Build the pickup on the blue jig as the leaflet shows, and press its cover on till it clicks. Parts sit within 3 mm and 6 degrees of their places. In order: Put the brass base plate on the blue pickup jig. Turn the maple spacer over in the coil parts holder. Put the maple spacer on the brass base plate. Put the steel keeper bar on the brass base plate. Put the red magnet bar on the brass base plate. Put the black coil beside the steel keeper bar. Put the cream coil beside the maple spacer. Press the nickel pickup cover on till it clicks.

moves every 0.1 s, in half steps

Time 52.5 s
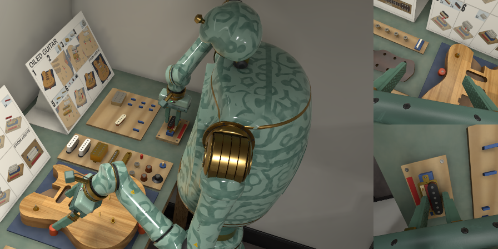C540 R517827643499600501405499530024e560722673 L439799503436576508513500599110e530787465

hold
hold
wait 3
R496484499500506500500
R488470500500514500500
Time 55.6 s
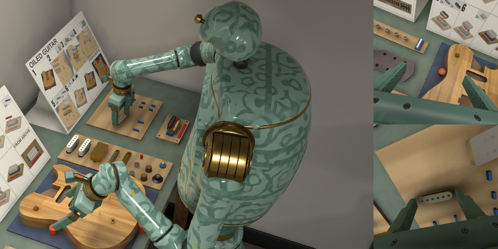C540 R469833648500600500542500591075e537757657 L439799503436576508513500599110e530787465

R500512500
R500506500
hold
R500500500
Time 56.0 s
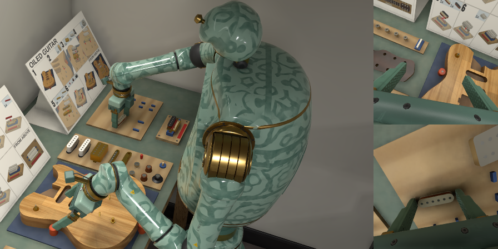C540 R469834648500600500542500591075e537758656 L439799503436576508513500599110e530787465

R500500500500500502460
R500500500500500502460
R502498500500500500460
R502498500500500500490
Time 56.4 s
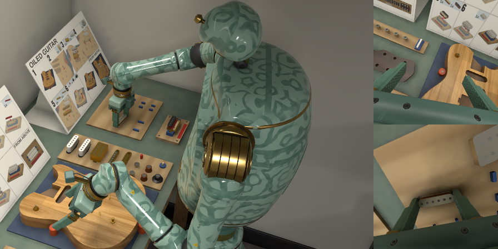C540 R469834648500600500542500591065e537758656 L439799503436576508513500599110e530787465

R500498500500500500490
R500500500500500500490
hold
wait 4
R500480500e504498503
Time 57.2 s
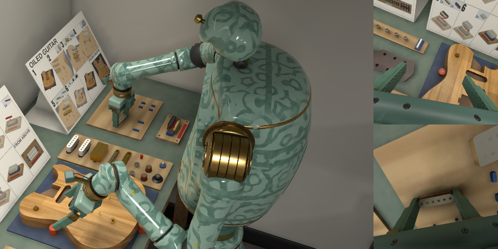C540 R469835648500600500542500591065e537758656 L439799503436576508513500599110e530787465

R504460499
R525444495500498500500
R551440493500494500500
R584456490500494498500
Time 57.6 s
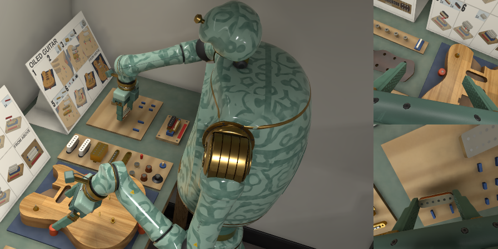C540 R474824648499600500540500591065e543751662 L439799503436576508513500599110e530787465

R609480485498494498500
R622494483498492500500
R622498483498490500500
R615500484498490498500
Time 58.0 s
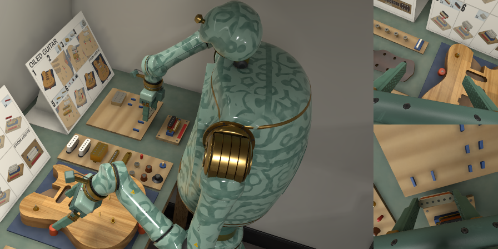C540 R498821644499600500535500594065e558733671 L439799503436576508513500599110e530787465

R605502485498492498500
R589502486
R572504490500496500500
R547510495
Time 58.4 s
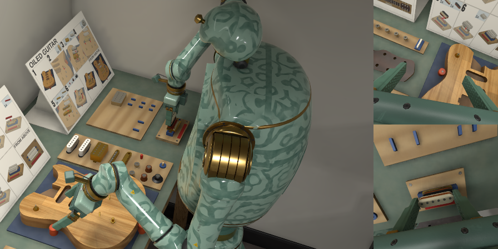C540 R518822642499600500531500595065e559716674 L439799503436576508513500599110e530787465

R527512496
R512508498
hold
R500500500
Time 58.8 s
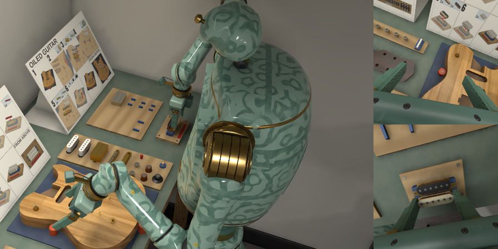C540 R521824641499600500530500595065e559716674 L439799503436576508513500599110e530787465

hold
hold
R500502500
R500504500498500498500
R498506500
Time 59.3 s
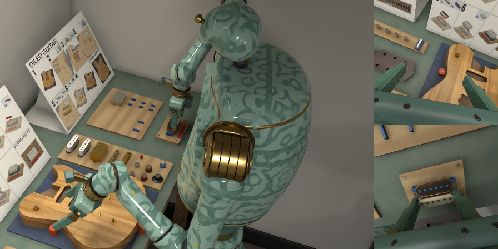C540 R521824641500600499530501595065e559717674 L439799503436576508513500599110e530787465

R498508500
R500506500
R502504500
R500504498
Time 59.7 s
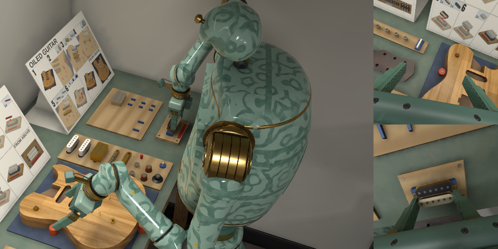C540 R521826641500600499531501595065e560719674 L439799503436576508513500599110e530787465

R500504498
hold
hold
hold
R500502500
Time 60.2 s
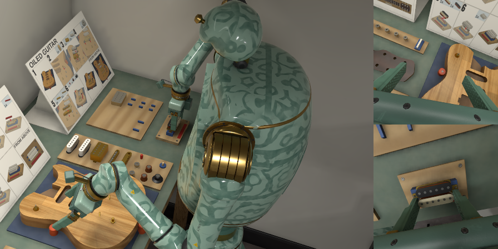C540 R521826641500600499531501595065e560720674 L439799503436576508513500599110e530787465

R500506502
R500506502
R500502500500500500510
R500500500502500500507
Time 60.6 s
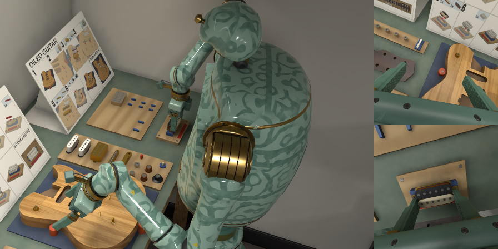C540 R521827641500600499530500595075e560721673 L439799503436576508513500599110e530787465

hold
R500500498500500500500
hold
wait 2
R495482503500496500500
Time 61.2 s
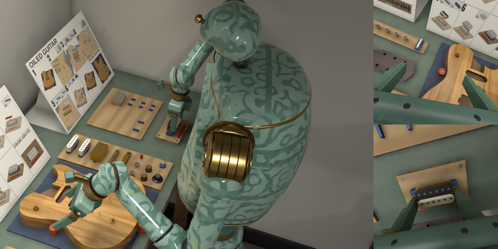C540 R521828641500600500531500595072e561721673 L439799503436576508513500599110e530787465

R486466510500490500500
R462470527500472500500
R437484544500456500480
R426496550500446500500
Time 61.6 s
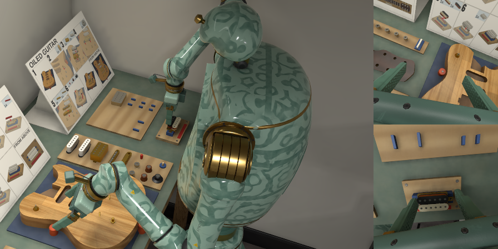C540 R513822647500600500511500599070e559718674 L439799503436576508513500599110e530787465

R426502550500440500500
R430504549500438500500
R433504545500438500500
R435504543502436500500
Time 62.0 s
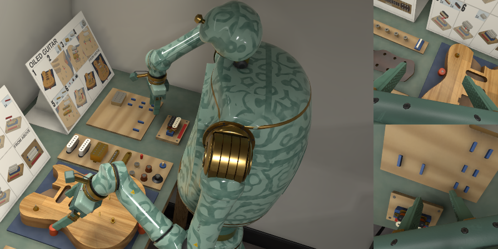C540 R497823657501600499466501594052e558731671 L439799503436576508513500599110e530787465

R437506544502436500500
R435506545502438502500
R435504545502438502500
R433504547502438500500
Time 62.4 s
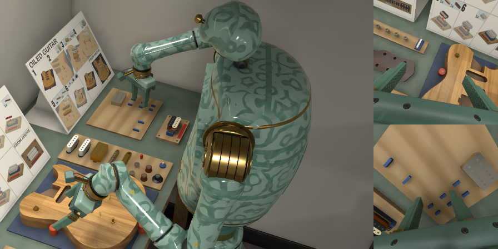C540 R483824667500600499427501569052e550743667 L439799503436576508513500599110e530787465

R430506549502440500500
R433508547502446502500
R439510544504454503500
R450516535504464503500
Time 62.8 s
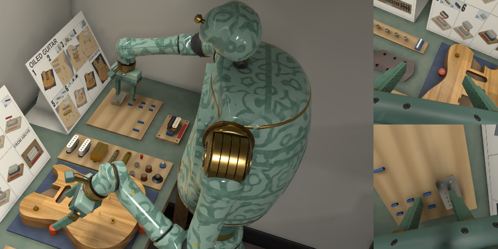C540 R469826676500600499406501534052e536750661 L439799503436576508513500599110e530787465

R466520525504474501500
R482514516504486501500
hold
hold
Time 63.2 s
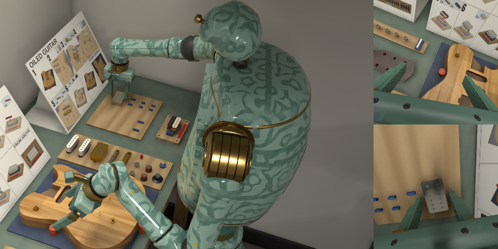C540 R464829680500600499402500522052e529752657 L439799503436576508513500599110e530787465

hold
hold
R502508500
R504516501
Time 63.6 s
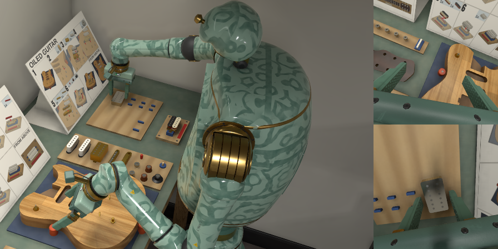C540 R464830680500600500403500522052e529753657 L439799503436576508513500599110e530787465

R502518500
R500516500
R500512500
R500506500
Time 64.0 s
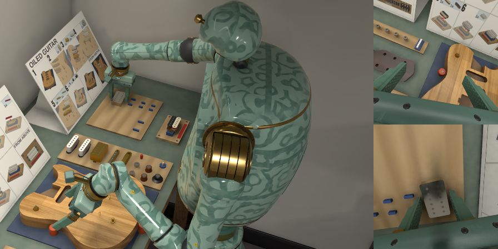C540 R464833680500600500403500523052e528754656 L439799503436576508513500599110e530787465

hold
hold
R500500500500500500460
R502500500500500500460
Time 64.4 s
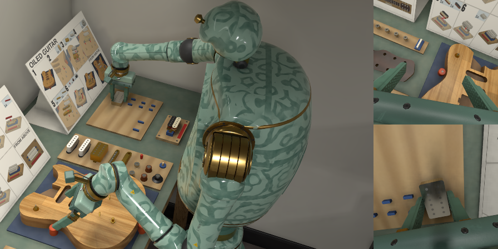C540 R464834680500600500403500522043e528754655 L439799503436576508513500599110e530787465

R502498500500502500460
R500498500500502500490
R500498500500500500490
R500500500500498500490
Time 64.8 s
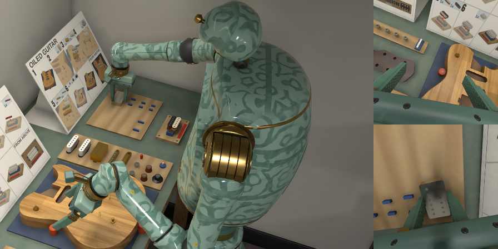C540 R464834680500600500403500523041e528754655 L439799503436576508513500599110e530787465

hold
hold
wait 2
R500480498
R505460497500502500500
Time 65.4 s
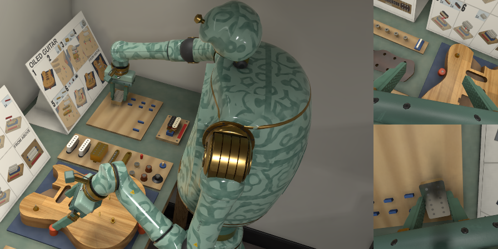C540 R464831680500600500403500523041e528754656 L439799503436576508513500599110e530787465

R522444487
R545440470500502500500
R572458452500502500500
R592480436498504500500
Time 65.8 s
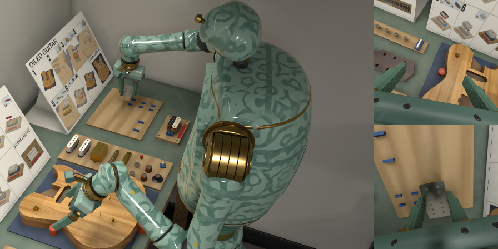C540 R475821672499600502403498525041e543747665 L439799503436576508513500599110e530787465

R601494428496504497500
R601498428496504497500
R601500428496504497500
R601500428498504498500
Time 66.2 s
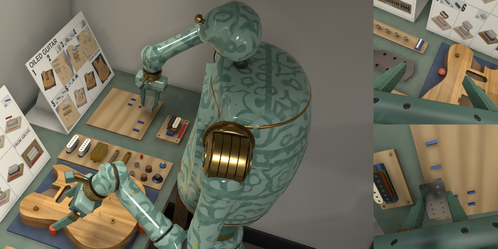C540 R497820657499600501404499528041e557731671 L439799503436576508513500599110e530787465

R597500431498504500500
R590502438498504500500
R574504448
R559506458498502498500
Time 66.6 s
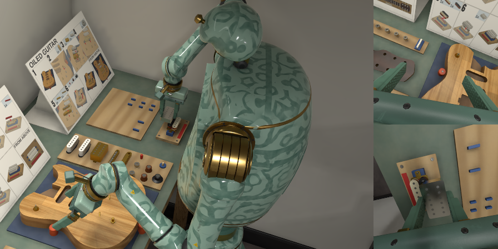C540 R514821645499600501405499530041e559717674 L439799503436576508513500599110e530787465

R540510471
R522512485
R509508493
hold
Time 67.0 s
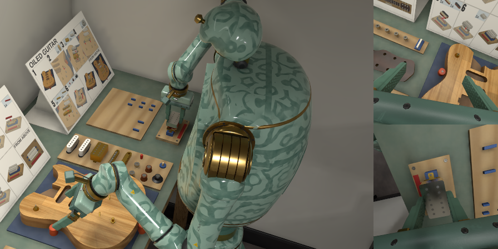C540 R519823642500600500405500530041e559717674 L439799503436576508513500599110e530787465

hold
hold
R500500502499500496500
R500502502497500490500
R500502500497500492500
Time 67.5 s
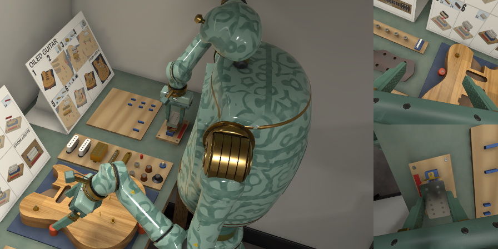C540 R519823642504600499405504530041e559719674 L439799503436576508513500599110e530787465

R500502498
hold
R502500498
R502502500501500504500
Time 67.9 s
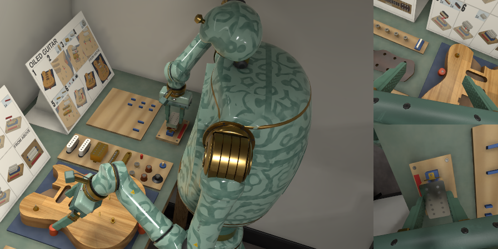C540 R519824642505600499405505530041e560720674 L439799503436576508513500599110e530787465

R502504500503500507500
hold
R500500498500500502500
hold
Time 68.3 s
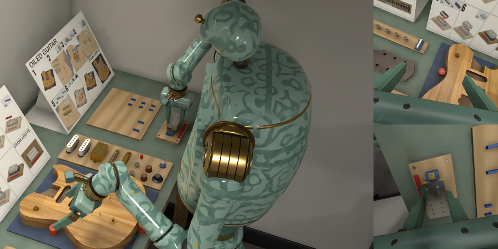C540 R519824642502600500405502530041e560719674 L439799503436576508513500599110e530787465

hold
R500504500502500502500
R500508500501500504500
R500510500
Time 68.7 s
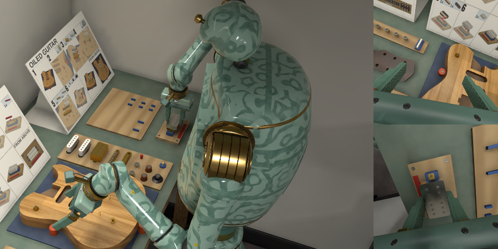C540 R519825642500600500405500530041e560720673 L439799503436576508513500599110e530787465

R500510500
R500508500
R500508500
R500508500
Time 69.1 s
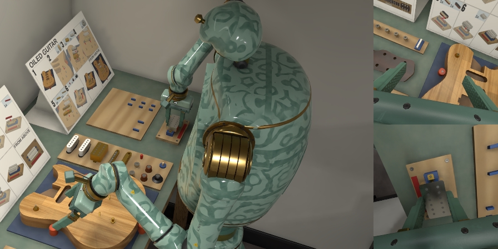C540 R519827642500600500405500530041e561722673 L439799503436576508513500599110e530787465

R500512500
R500516500
R500520500
hold
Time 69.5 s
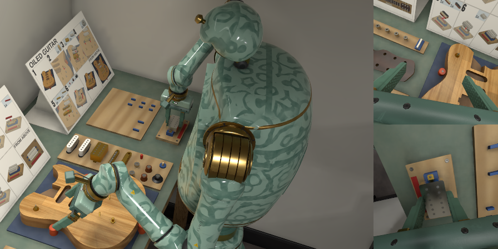C540 R519827642500600500405500530041e561723673 L439799503436576508513500599110e530787465

hold
hold
R500510500
R500502500
R500498500
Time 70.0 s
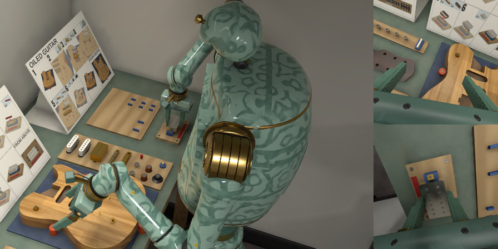C540 R519827642500600500405500530041e561722673 L439799503436576508513500599110e530787465

R500494500
hold
hold
hold
R500500500
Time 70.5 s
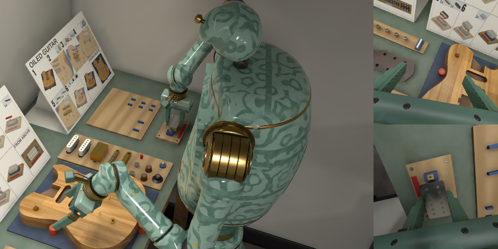C540 R519827642500600500405500530041e560722673 L439799503436576508513500599110e530787465

R500502498
R500502498
R500502500500500500513
hold
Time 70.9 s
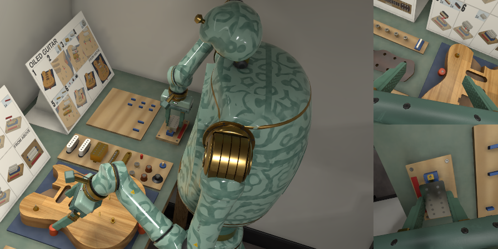C540 R519827642500600500405500530042e561722673 L439799503436576508513500599110e530787465

hold
hold
R502498500
R502486500
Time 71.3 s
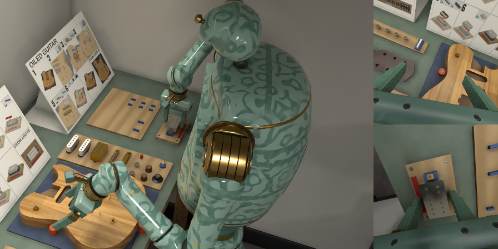C540 R519827642500600500405500530054e561722673 L439799503436576508513500599110e530787465

R500468500
R500446498
R500432498
R500428500
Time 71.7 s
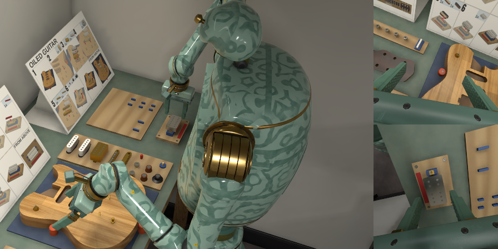C540 R519817642500600500405500530054e557710674 L439799503436576508513500599110e530787465

R500432500
R500450500
R502470500
R502486500500500500500
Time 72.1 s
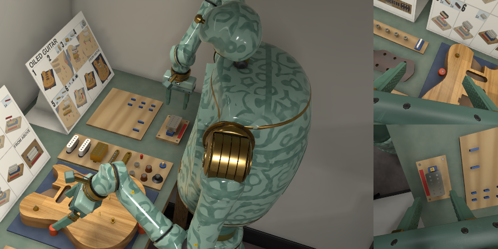C540 R519806642500600500405500530054e553695673 L439799503436576508513500599110e530787465

hold
hold
hold
hold
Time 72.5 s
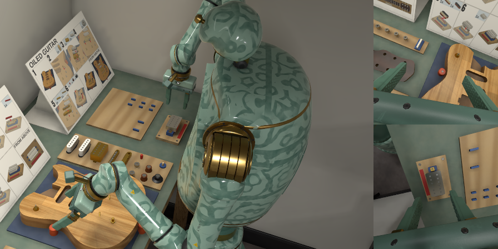C540 R519805642500600500405500530054e553694673 L439799503436576508513500599110e530787465

hold
hold
hold
hold
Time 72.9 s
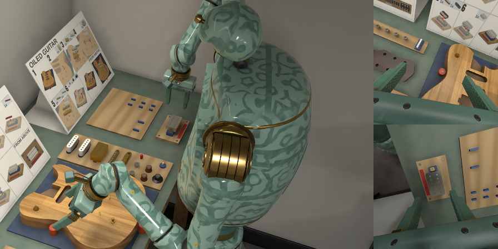C540 R519805642500600500405500530054e553694673 L439799503436576508513500599110e530787465

done
